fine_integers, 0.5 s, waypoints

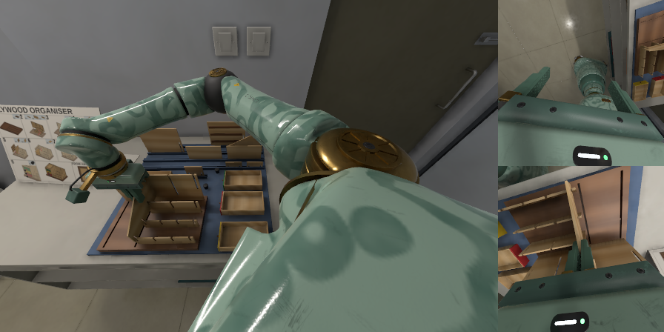R 518 -154 136, 0 0 -100, 87 49 0, 3. L 403 219 361, 0 0 -100, 0 -100 0, 110. Base. Head -62 46. Camera 109 -71 543, 33 -61 -72, -88 -48 0
51770,-15408,13551,15873,27085,14,330,40251,21887,36078,-31415,-3,47,11000,0,0,0,-10754,8000

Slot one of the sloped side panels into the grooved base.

51663,-15367,10098,15863,27082,38,0,40233,21890,36088,-31415,-4,41,11000,-16,-8,1,-10751,7999
